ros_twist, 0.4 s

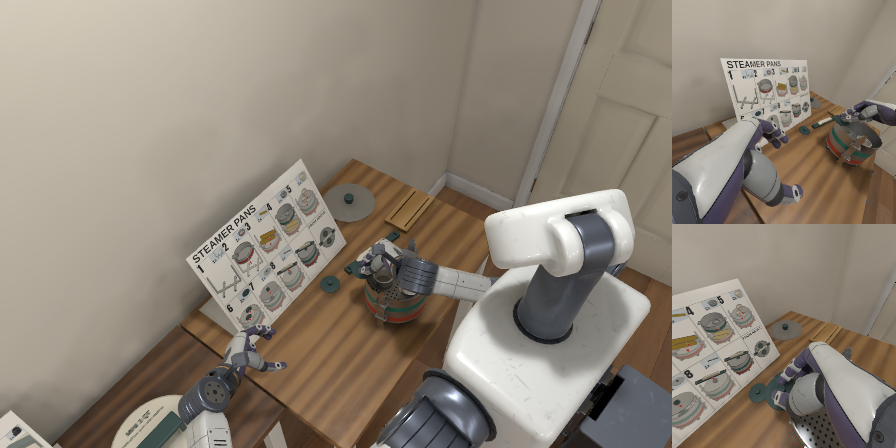R 494 -111 169, 54 36 -77, 55 -84 0, 2, tips 15 33 124, 16 55 126, 6 45 63, -10 43 57, -22 42 51. L 461 202 202, -26 -72 -64, -94 34 0, 65, tips 14 -7 124, 24 -86 125, 6 -86 125, -10 -41 66, -21 -39 60. Base. Camera -30 459 1233, 48 -44 -76, -70 -71 -3

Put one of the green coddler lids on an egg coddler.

right_twist: {linear: {x: -0.050, y: -0.121, z: -0.073}, angular: {x: 0.00, y: 0.00, z: 0.07}}
right_gripper: {position: 0.000}
right_thumb: {thumb_x: 0.000, thumb_y: -0.015, thumb_z: 0.005}
right_index: {index_x: -0.002, index_y: 0.019, index_z: 0.007}
right_middle: {middle_x: 0.000, middle_y: -0.001, middle_z: 0.004}
right_ring: {ring_x: -0.002, ring_y: 0.000, ring_z: 0.003}
right_little: {little_x: -0.001, little_y: -0.003, little_z: 0.003}
left_twist: {linear: {x: 0.000, y: 0.000, z: 0.000}, angular: {x: 0.00, y: 0.00, z: 0.00}}
left_gripper: {position: 0.065}
left_thumb: {thumb_x: 0.000, thumb_y: 0.000, thumb_z: 0.000}
left_index: {index_x: 0.000, index_y: 0.000, index_z: 0.000}
left_middle: {middle_x: 0.000, middle_y: 0.000, middle_z: 0.000}
left_ring: {ring_x: 0.000, ring_y: 0.000, ring_z: 0.000}
left_little: {little_x: 0.000, little_y: 0.000, little_z: 0.000}
cmd_vel: {linear: {x: 0.000, y: 0.000}, angular: {z: 0.000}}
